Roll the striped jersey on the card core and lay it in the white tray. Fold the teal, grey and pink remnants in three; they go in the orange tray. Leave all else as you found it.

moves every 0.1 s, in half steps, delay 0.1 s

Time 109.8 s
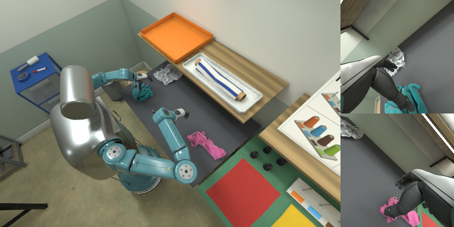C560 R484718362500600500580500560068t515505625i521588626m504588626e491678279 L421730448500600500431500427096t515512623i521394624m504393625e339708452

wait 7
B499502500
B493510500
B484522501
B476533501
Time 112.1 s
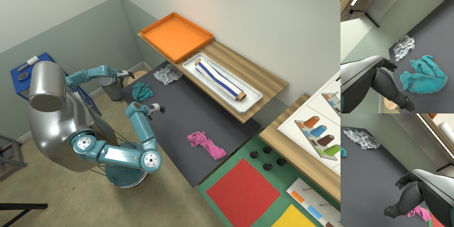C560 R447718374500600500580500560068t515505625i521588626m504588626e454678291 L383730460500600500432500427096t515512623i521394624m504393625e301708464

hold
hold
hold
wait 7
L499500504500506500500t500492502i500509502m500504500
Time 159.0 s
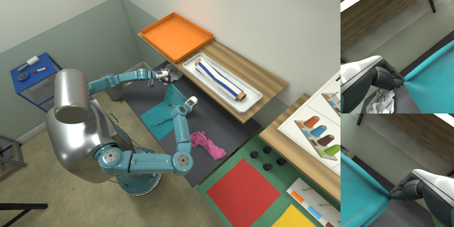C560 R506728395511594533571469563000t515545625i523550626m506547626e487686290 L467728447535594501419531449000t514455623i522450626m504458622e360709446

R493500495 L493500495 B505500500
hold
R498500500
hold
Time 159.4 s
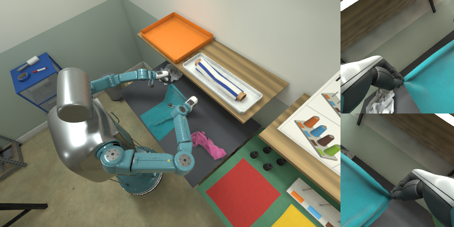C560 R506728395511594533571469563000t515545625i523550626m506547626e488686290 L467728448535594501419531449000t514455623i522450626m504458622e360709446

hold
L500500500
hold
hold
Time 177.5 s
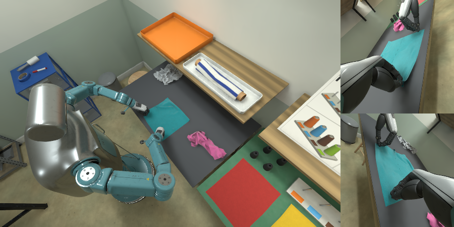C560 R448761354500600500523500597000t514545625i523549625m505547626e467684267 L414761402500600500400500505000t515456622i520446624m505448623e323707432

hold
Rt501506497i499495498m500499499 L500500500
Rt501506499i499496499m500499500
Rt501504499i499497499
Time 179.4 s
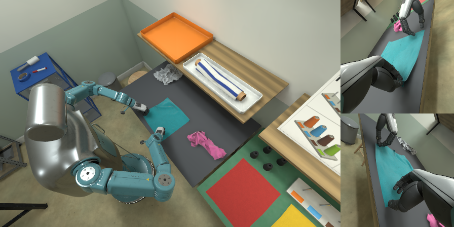C560 R448761354500600502522498598031t515523624i522570626m504569625e467685267 L414761402500600500400500505000t515456622i520446624m505448623e323707432

R500504500t501501500
R500504500
hold
hold
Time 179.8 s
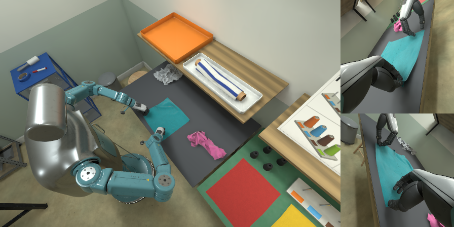C560 R448762355501600503522497597030t515524624i522570626m504569625e466686266 L414761402500600500400500505000t515456622i520446624m505448623e323707432

hold
R498504500
R498508500
R498510500500502502500
R500508500
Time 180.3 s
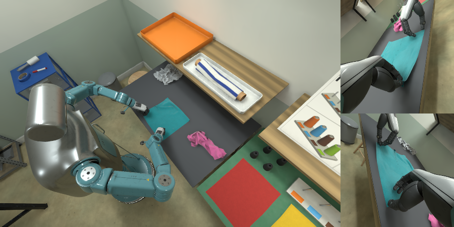C560 R448763354501600503523497597030t515524624i522570626m504569625e466687266 L414761402500600500400500505000t515456622i520446624m505448623e323707432

R500506500
hold
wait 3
R500502500
R500506500
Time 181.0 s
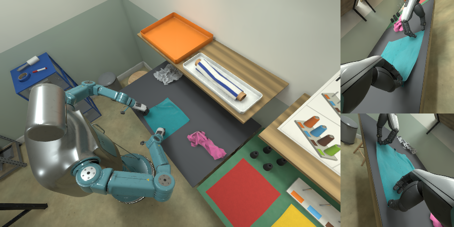C560 R448764354500600503523497597030t515524624i522570626m504569625e466688266 L414761402500600500400500505000t515456622i520446624m505448623e323707432

R500508500
R500506500
R500508500
hold
R500506500t500501500
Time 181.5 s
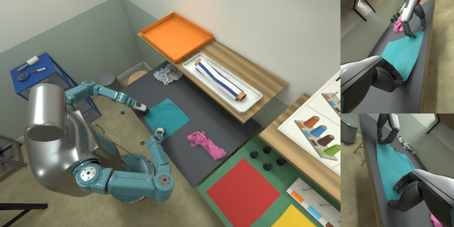C560 R448765355500600502523498597031t515524624i522570626m504569625e466688267 L414761402500600500400500505000t515456622i520446624m505448623e323707432

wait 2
Rt501504500i499495499m500499500
R500504500t501514497i499489497m500496499
Rt502523493i499484495m500492497
R502504502t503525492i499484495m500491497
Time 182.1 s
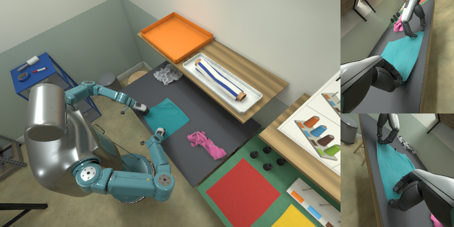C560 R448765355500600502523498597012t516535622i521559623m504565624e466688267 L414761402500600499400500505000t515456622i520446624m505448623e323707432

R501502504t502516494m500493498
Rt501508497i500494498m500495499
R500502502t500503500i500496499m500498501
R500504502t499487505i501508503m500505503
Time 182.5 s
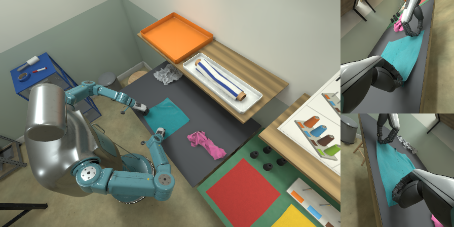C560 R448766355500600503523497597000t516545619i520555622m504558622e466689267 L414761402500600500400500505000t515456622i520446624m505448623e323707432

R501504504t500494503i500503502m500503502
Rt499491504i501506503m500502503
R502508502498500500500t500497502i500504501m500502501
Rt501507498i500497499m500499500
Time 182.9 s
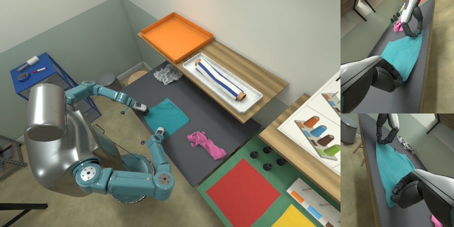C560 R448765356500600503523497597005t515538623i521558624m504559624e466688268 L414761402500600500400500505000t515456622i520446624m505448623e323707432

R500508500t502518493i499489496m500495498
R502506500t502521491i499487495m500493497
R502504500t502515494
R502504500i500490496
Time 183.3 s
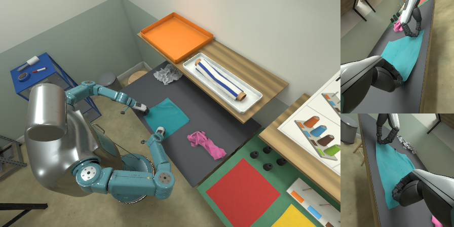C560 R448766357500600502523498597000t515547620i520555623m504554622e466689269 L414761402500600499400500505000t515456622i520446624m505448623e323707432

R500500500t500490504i501504502m500504503
Rt500494504i501502502m500501503
Rt500496504i500501502m500500503
Ri500499501m500497501
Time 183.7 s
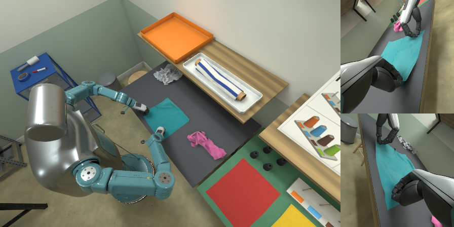C560 R448765357501600502523497597000t515543623i521556625m504555625e466688269 L414761402500600500400500505000t515456622i520446624m505448623e323707432

Rt500502501i500496500m500496500
Rt500503500i500495500m500495500
Rt500504500i500495500m500495500
Ri500494499m500495500
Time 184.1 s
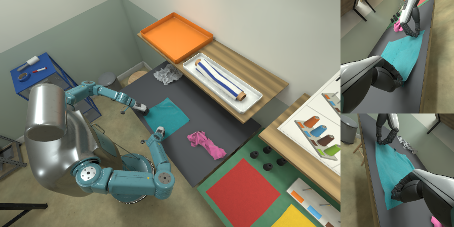C560 R448765357501600502523497597000t515544625i521554626m504551626e466688269 L414761402500600500400500505000t515456622i520446624m505448623e323707432

R500498498i500493498m500495499
R500490498t501510497i499490497m500495498
Rt502521492i498485494m501492496
Rt504530487i497479491m501490495
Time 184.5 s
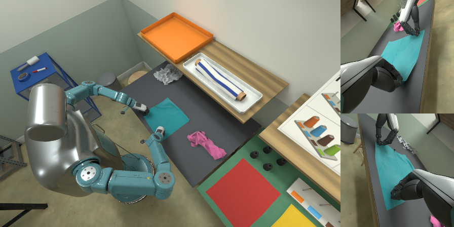C560 R448763357500600502523498597000t514544625i521552626m504548626e466687269 L414761402500600500400500505000t515456622i520446624m505448623e323707432

Rt504530487m501490495
hold
Rt502497500i499500500m502504500
hold
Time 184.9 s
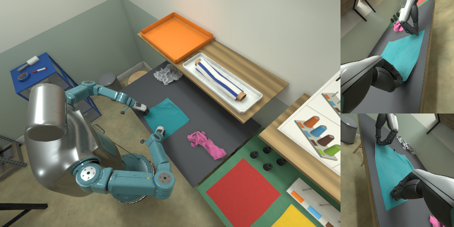C560 R448763357500600502523498597000t514546625i522550626m503547625e466687269 L414761402500600500400500505000t515456622i520446624m505448623e323707432

Ri499500500m501504501
R500498498t501497500i500501500m500504501
R500498498502500500500t500490500i501512502m500511501
R500498498t501484500i500516501m500515500
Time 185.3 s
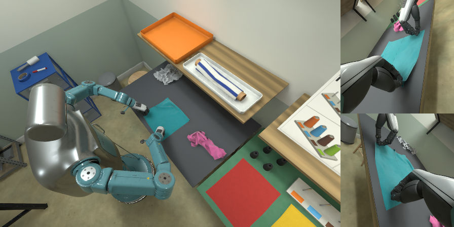C560 R448763356500600503523497597000t514540625i522552626m504553626e466687268 L414761402500600500400500505000t515456622i520446624m505448623e323707432

R501498496504502499500t501485499i500517499m500514499
R501496496i499511498m500510500
R501498496504502499500i500506498m500506500
R501498496504502499500
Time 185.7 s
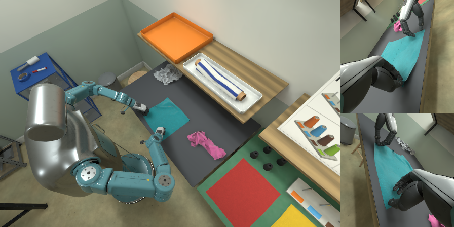C560 R448763356501600505524495597028t515525624i521569626m504568625e466688266 L414761402500600500400500505000t515456622i520446624m505448623e323707432

R501498494504502499500
R501496496
R500498498502502500500
hold
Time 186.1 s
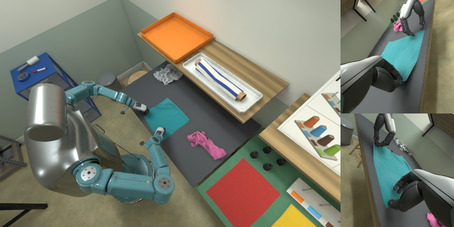C560 R448762355502600508525492596030t515525624i521570625m504570625e465689264 L414761402500600500400500505000t515456622i520446624m505448623e323707432

hold
R498504500
R498508500
R498510500
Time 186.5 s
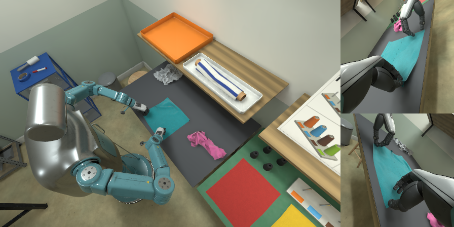C560 R448763355502600508526492596030t515525624i521570625m504570625e465689264 L414761402500600500400500505000t515456622i520446624m505448623e323707432

R500508500
R500504500
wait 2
R500502502
R500506502
